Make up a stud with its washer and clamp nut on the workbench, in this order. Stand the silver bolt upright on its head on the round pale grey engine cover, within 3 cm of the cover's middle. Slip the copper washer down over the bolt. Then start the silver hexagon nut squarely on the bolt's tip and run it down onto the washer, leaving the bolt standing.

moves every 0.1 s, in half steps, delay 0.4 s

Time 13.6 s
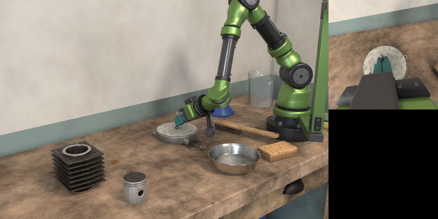C518 R513615565446557561575500566006e565514560

R500504500499500499533
hold
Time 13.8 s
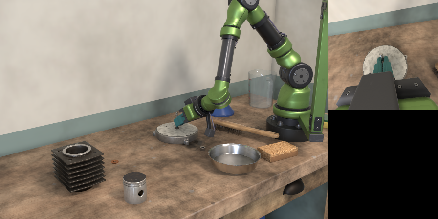C518 R513615565446557562575500566006e565514560

hold
hold
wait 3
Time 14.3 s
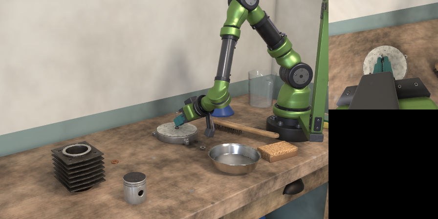C518 R513615565446557562575500566006e565514560

hold
hold
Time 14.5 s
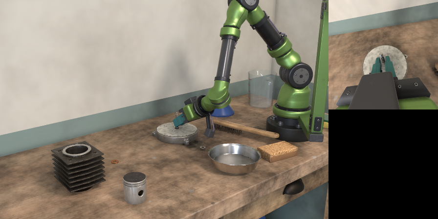C518 R513616565446558561575500566029e564514560

hold
R505488491498490496500
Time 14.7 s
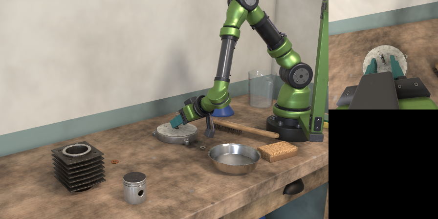C518 R513616565446558561575500566039e564514560

R512474479497480492500
R516454463495474487500
R512440447494472483500
R479454438494470483500
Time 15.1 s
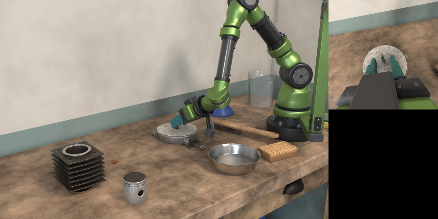C518 R513616564446558561575500567039e566513560

R439478431494468483500
R417496431494470483500
